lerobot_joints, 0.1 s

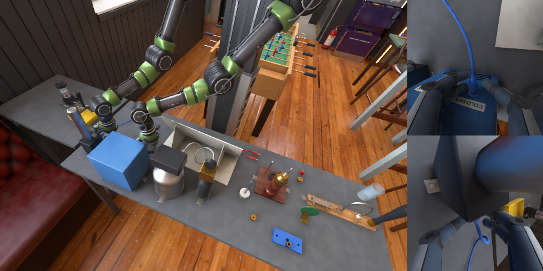R joints 12 20 55 5 -76 67, 581 -393 67, 12 -56 -82, 12 -81 58, 24, tips 0 -21 146, 12 20 146, -12 20 146. L joints -39 32 44 -18 -88 -40, 529 -132 95, 12 -31 -94, -10 94 -32, 25, tips 0 21 146, 12 -20 147, -12 -20 147. Torso joints 828. Base. Camera 859 347 862, -58 -29 -76, -55 83 10
{"right_j1.pos": 12.0, "right_j2.pos": 20.5, "right_j3.pos": 55.5, "right_j4.pos": 5.3, "right_j5.pos": -75.8, "right_j6.pos": 66.9, "right_grip.pos": 19, "right_thumb_x.pos": 0.0, "right_thumb_y.pos": -21.4, "right_thumb_z.pos": 145.6, "right_index_x.pos": 11.5, "right_index_y.pos": 20.0, "right_index_z.pos": 146.4, "right_middle_x.pos": -11.5, "right_middle_y.pos": 20.3, "right_middle_z.pos": 146.5, "left_j1.pos": -39.4, "left_j2.pos": 31.8, "left_j3.pos": 43.7, "left_j4.pos": -17.8, "left_j5.pos": -88.4, "left_j6.pos": -39.6, "left_grip.pos": 19, "left_thumb_x.pos": 0.0, "left_thumb_y.pos": 21.5, "left_thumb_z.pos": 145.7, "left_index_x.pos": 11.5, "left_index_y.pos": -20.1, "left_index_z.pos": 146.7, "left_middle_x.pos": -11.5, "left_middle_y.pos": -20.2, "left_middle_z.pos": 146.7, "t1.pos": 827.7, "forward.pos": 0.0, "left.pos": 0.0, "turn_left.pos": 0.0}

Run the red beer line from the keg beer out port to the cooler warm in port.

{"right_j1.pos": 11.9, "right_j2.pos": 20.6, "right_j3.pos": 55.2, "right_j4.pos": 5.2, "right_j5.pos": -75.7, "right_j6.pos": 66.9, "right_grip.pos": 21, "right_thumb_x.pos": 0.0, "right_thumb_y.pos": -22.9, "right_thumb_z.pos": 145.2, "right_index_x.pos": 11.5, "right_index_y.pos": 21.3, "right_index_z.pos": 146.5, "right_middle_x.pos": -11.5, "right_middle_y.pos": 20.9, "right_middle_z.pos": 146.3, "left_j1.pos": -39.3, "left_j2.pos": 32.0, "left_j3.pos": 43.4, "left_j4.pos": -17.7, "left_j5.pos": -88.2, "left_j6.pos": -39.7, "left_grip.pos": 21, "left_thumb_x.pos": 0.0, "left_thumb_y.pos": 22.0, "left_thumb_z.pos": 145.5, "left_index_x.pos": 11.5, "left_index_y.pos": -21.4, "left_index_z.pos": 147.0, "left_middle_x.pos": -11.5, "left_middle_y.pos": -21.4, "left_middle_z.pos": 147.0, "t1.pos": 827.7, "forward.pos": 0.1, "left.pos": 0.0, "turn_left.pos": 0.0}
